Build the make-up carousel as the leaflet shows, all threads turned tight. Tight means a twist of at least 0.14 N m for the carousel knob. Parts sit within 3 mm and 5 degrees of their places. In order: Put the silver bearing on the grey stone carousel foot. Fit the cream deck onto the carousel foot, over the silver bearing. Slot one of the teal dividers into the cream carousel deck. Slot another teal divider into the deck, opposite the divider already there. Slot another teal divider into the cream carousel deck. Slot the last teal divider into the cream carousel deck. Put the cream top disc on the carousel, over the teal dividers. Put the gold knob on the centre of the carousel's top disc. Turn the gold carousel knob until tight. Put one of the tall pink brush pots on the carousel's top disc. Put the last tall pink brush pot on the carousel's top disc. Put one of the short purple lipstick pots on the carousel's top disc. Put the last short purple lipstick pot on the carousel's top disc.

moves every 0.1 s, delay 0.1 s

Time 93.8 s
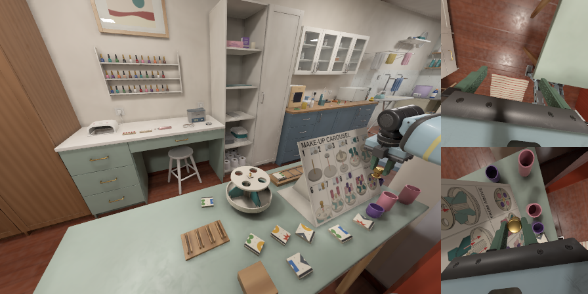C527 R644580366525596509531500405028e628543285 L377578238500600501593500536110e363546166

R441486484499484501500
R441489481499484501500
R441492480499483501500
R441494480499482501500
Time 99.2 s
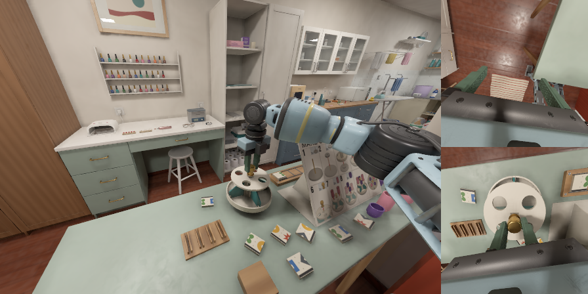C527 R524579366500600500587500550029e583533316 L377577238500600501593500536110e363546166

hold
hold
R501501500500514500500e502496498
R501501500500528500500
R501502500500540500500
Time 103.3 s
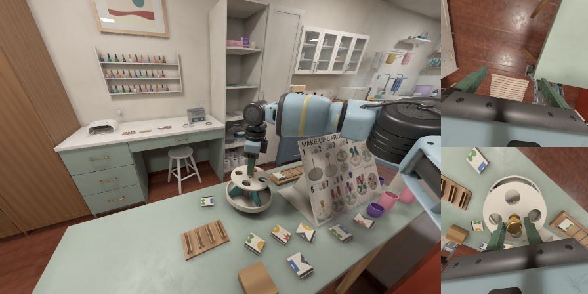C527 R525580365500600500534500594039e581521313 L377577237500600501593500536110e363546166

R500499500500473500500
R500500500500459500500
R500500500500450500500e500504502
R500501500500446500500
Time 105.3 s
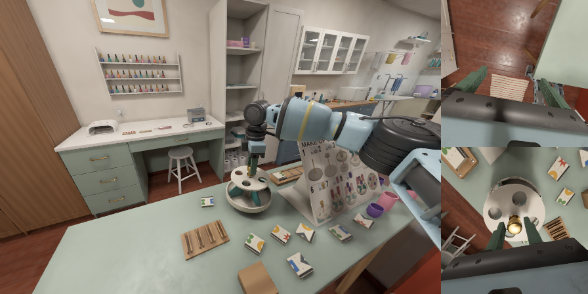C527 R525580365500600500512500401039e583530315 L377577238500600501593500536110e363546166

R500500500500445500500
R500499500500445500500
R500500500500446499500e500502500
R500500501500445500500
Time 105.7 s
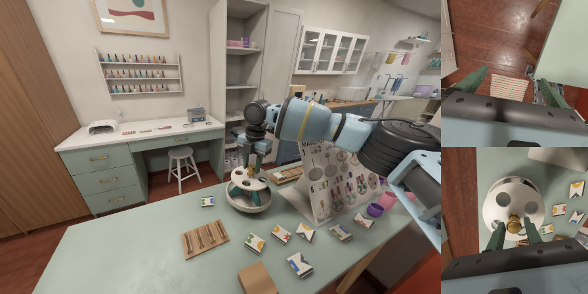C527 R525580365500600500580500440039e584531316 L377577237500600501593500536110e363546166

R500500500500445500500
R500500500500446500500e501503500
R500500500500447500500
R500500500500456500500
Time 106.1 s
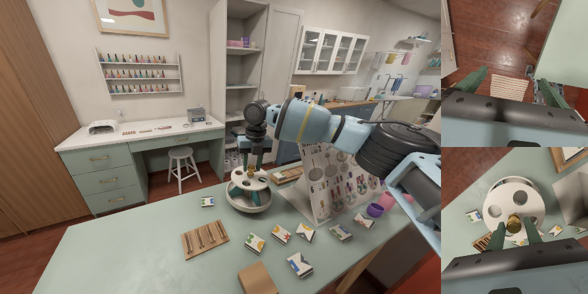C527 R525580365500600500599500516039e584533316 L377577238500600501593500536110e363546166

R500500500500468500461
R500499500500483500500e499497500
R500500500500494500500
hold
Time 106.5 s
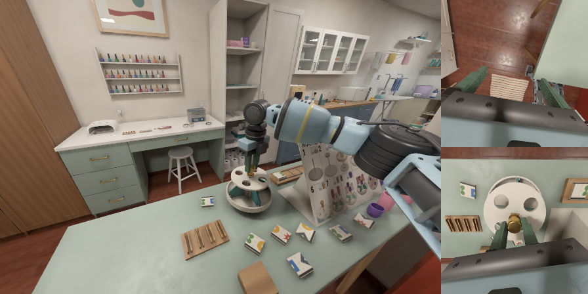C527 R525579365500600500579500561029e583533316 L377577237500600501593500536110e363546166

R501500500500503500500
R501500500500514500500
R501501500500527500500
R501501500500541500500
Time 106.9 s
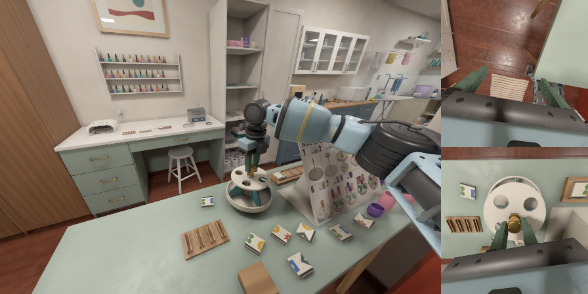C527 R525579365500600500584500555028e584533316 L377577237500600501593500536110e363546166

R501501500500551500500e501497499
R501501500500555500500
R501501500500556500500
R501501500500556500500e500495499
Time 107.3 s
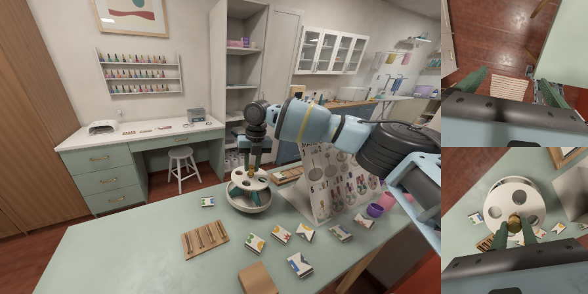C527 R525580366500600500599500490028e584532316 L377577238500600501593499536110e363546166

R501501500500556500500
R501501500500556500500
R501501500500556500500e499497500
R501501500500556500500
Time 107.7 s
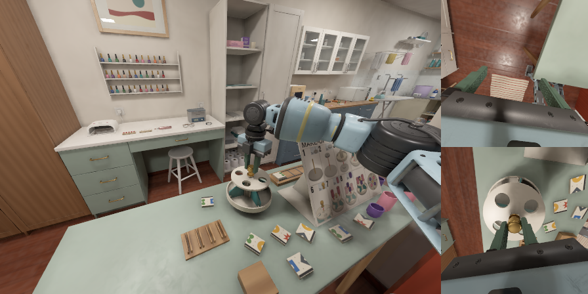C527 R524580366500600500560500420028e583531316 L377577238500600501593499536110e363546166

R501501500500556500500
R501501500500555500500e500496499
R501501500500555500500
R501501500500555500500
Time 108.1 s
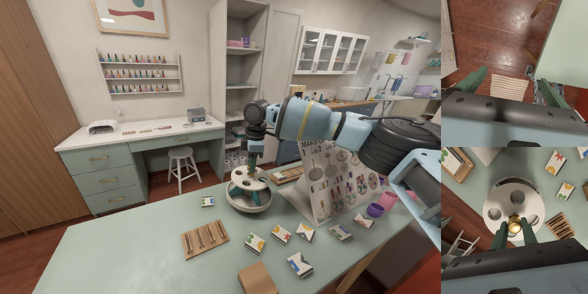C527 R524579365500600500483500402028e583529315 L377577237500600501593500536110e363546166

R501501500500556500500e500495499
R501501500500555500500
R501501500500555500500
R501501500500556500500e500494498
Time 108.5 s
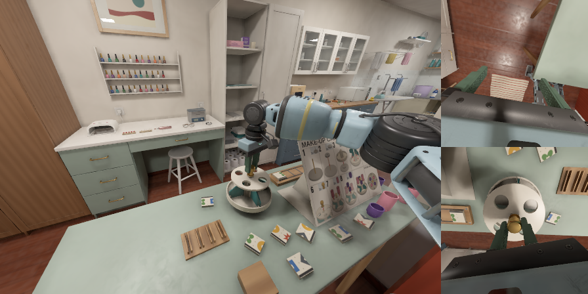C527 R524580366500600500416500445028e583528315 L377577238500600501593499536110e363546166

R501501500500555500500
R501501500500555500500
R501501500500555500500e501496498
R501501500500555500500
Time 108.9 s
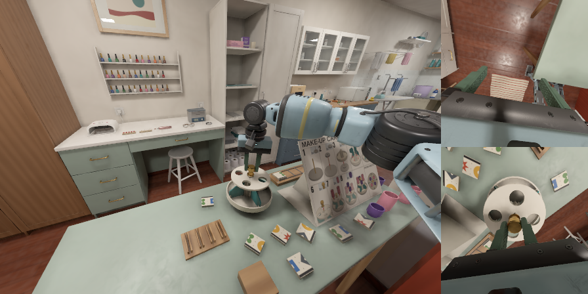C527 R525580366500600500403500524028e583526315 L377577237500600501593499536110e363546166

R501501500500555500500
R501501500500555500500e499493498
R500501500500555500500
R500501500500555500500
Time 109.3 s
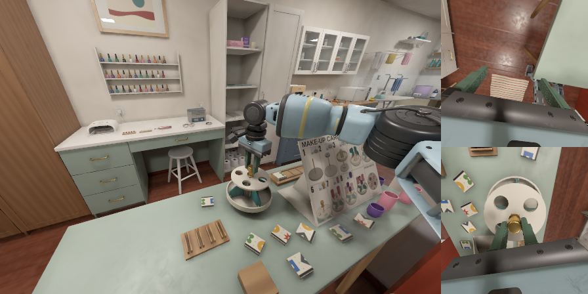C527 R525580366500600500451500587028e582524314 L377577238500600501593500536110e363546166

R501501500500553500500e500495498
R501501500500544500500
R500501500500532500500
R500501500500518500500
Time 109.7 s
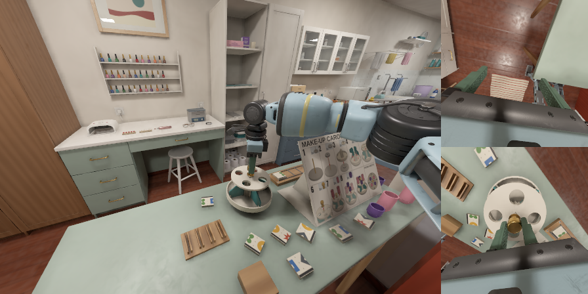C527 R525580365500600500523500597028e582522313 L377577238500600501593500536110e363546166

hold
hold
hold
R501501500500500500511
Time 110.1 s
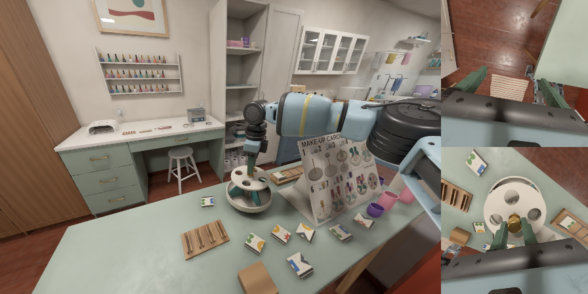C527 R525580365500600500538500592028e582522313 L377577238500600501593500536110e363546166

hold
hold
hold
R499500500500492500500
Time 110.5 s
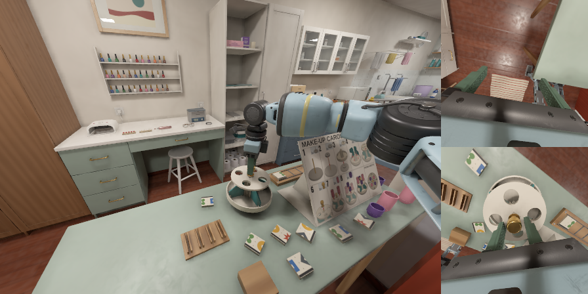C527 R525580365500600500538500592039e582522313 L377577237500600501593500536110e363546166

R499500500500479500500
R500500500500465500500e500500500
R501500500500453500500
R500500500500448500500
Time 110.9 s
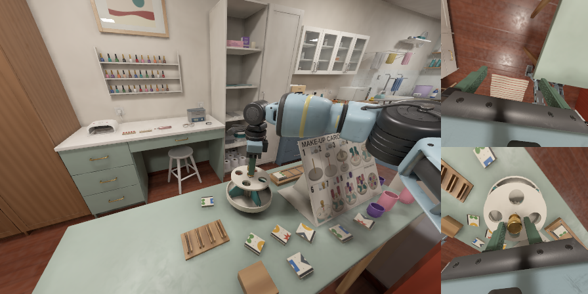C527 R525580365500600500510500599039e582522313 L377577237500600501593500536110e363546166

R500500500500446500500
R500499501500445500500e500503501
R500500500500445500500
R499500500500444500500
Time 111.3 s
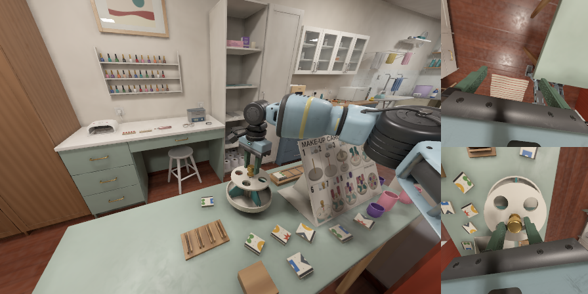C527 R525580365500600500437500577039e583525314 L377577237500600501593500536110e363546166

R500501500500445500500e501504501
R500500500500445500500
R500499500500445500500
R500500500500445499500e499503501
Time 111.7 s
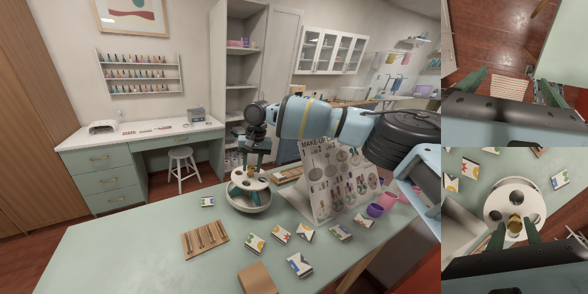C527 R525580366500600500400500506039e583527315 L377577238500600501593500536110e363546166

R500500500500445500500
R500500500500444500500
R501500500500445500500e502503500
R500500500500445500500
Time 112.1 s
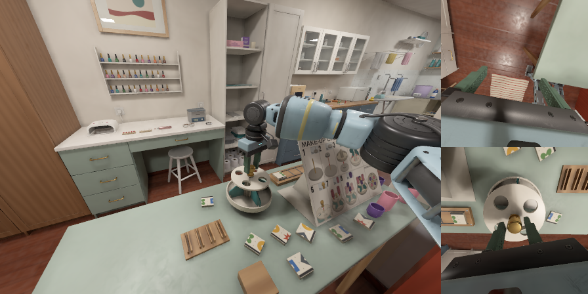C527 R525580365500600500427500432039e583529315 L377577237500600501593500536110e363546166

R500500500500445500500
R500501500500445500500e500501500
R500500500500445500500
R499499500500445500500
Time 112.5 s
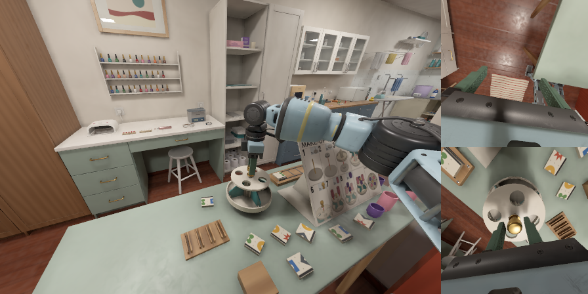C527 R525580365500600500500500400039e584530315 L377577238500600501593500536110e363546166

R500500500500445499500
R500500500500445500500e501503500
R500500500500445500500
R500500500500445500500e500500500
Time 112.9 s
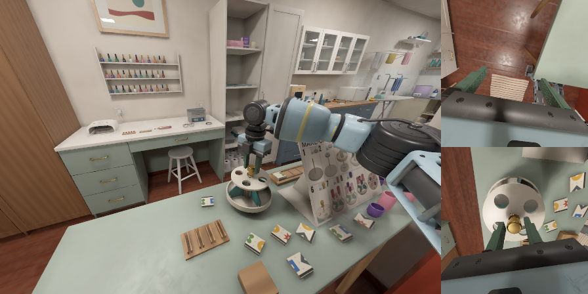C527 R525580365500600500573500432039e583531316 L377577237500600501593500536110e363546166

R500500500500445500500
R500499500500444500500
R500501500500445500500e501503500
R500501500500451500500
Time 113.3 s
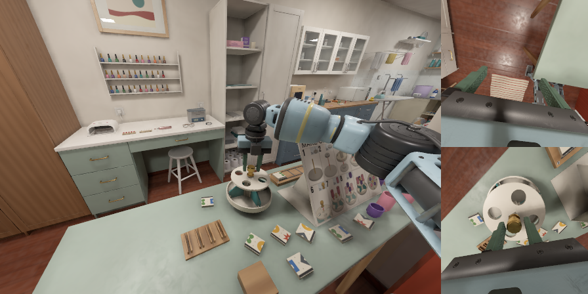C527 R525580366500600500600500507039e583533316 L377577238500600501593500536110e363546166

R500499500500462500500
R500500500500476500461
R500500500500489500500
hold
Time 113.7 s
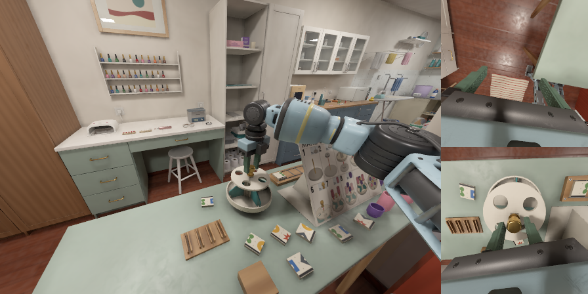C527 R525580366500600500580500560039e583534316 L377577238500600501593500536110e363546166

hold
hold
hold
R500500500500508500500
R500500500500521500500e499497500
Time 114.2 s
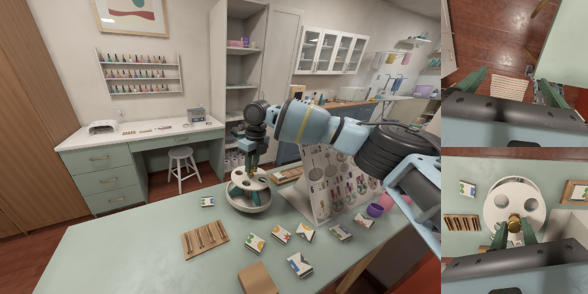C527 R525580365500600500579500562028e584534316 L377577238500600501593500536110e363546166

R501501500500535500500
R501501500500546500500
R501501500500553500500e499496500
R501501501500555500500
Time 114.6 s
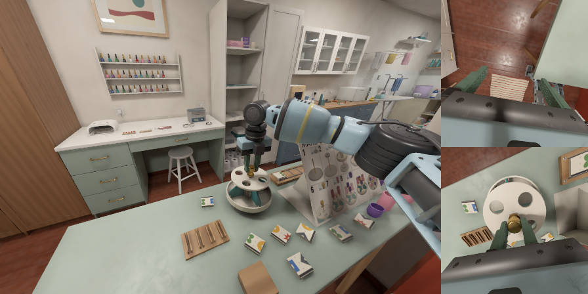C527 R525580365500600500598500519028e584533316 L377577238500600501593499536110e363546166

R501501501500555500500
R501501501501555500500e501497499
R501501500501555500500
R501501500500556500500e502496498
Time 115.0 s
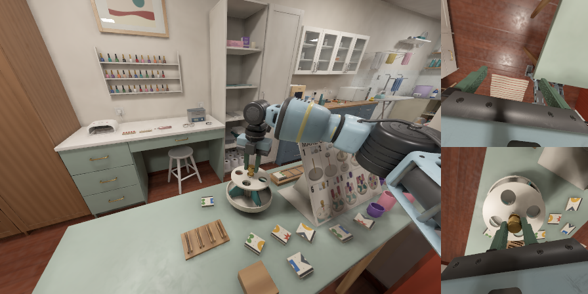C527 R525580365500600500582500442028e583531316 L377577237500600501593500536110e363546166

R501501500500556500500
R501501500500555500500
R501501500500555500500e501495498
R501501500501556500500
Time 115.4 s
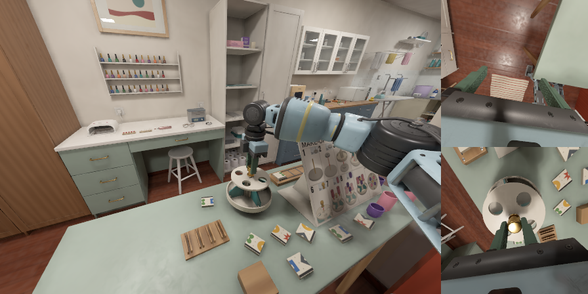C527 R524580365500600500514500401028e583531316 L377577238500600501593499536110e363546166

R501501500501556500500
R501501500500556500500e500496499
R501501500500555500500
R501501500500555500500
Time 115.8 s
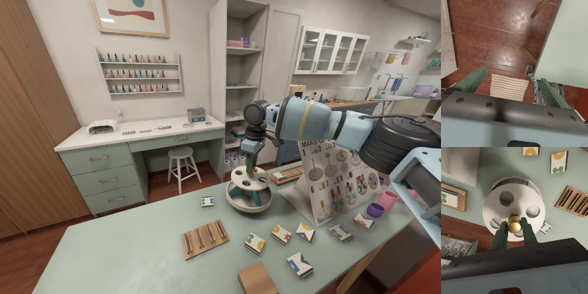C527 R524580366500600500437500423028e583529315 L377577237500600501593500536110e363546166

R501501500500555500500e500496499
R501501500500555500500
R501501500500555500500
R501501500500555500500e499495499
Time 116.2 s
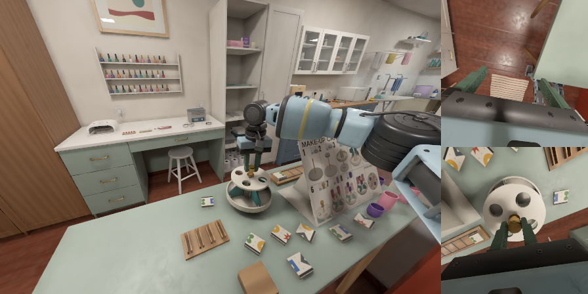C527 R525580366500600500400500493028e583527315 L377577238500600501593500536110e363546166

R501501500500556500500
R501501500500555500500
R500501500500555500500e499493498
R500501500500556500500
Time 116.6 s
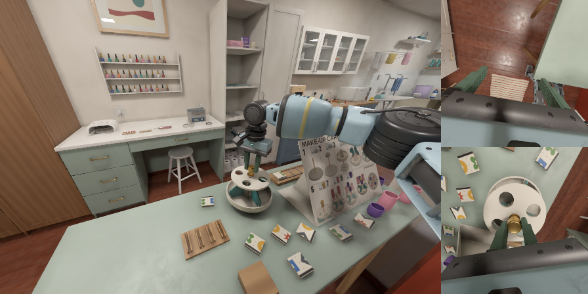C527 R525580366500600500426500568028e583525314 L377577237500600501593500536110e363546166

R500501500500555500500
R500501500500555500500e499494498
R500501500500550500500
R500501500500538500500
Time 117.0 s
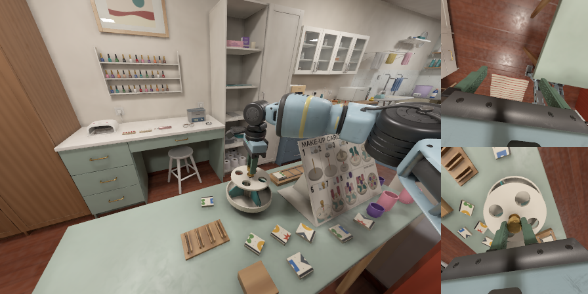C527 R525580366500600500499500600028e582523314 L377577238500600501593500536110e363546166

R500501500500524500500
R500501500500511500500
hold
hold
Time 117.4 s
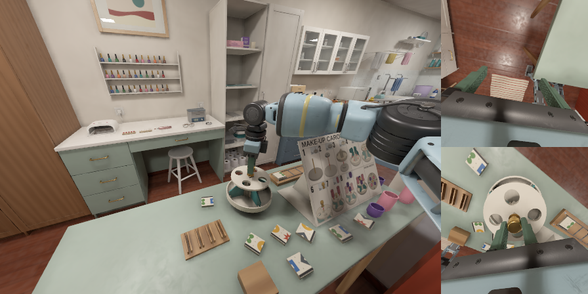C527 R525580365500600500538500593028e582522313 L377577238500600501593500536110e363546166

R500501500500500500511
hold
hold
hold
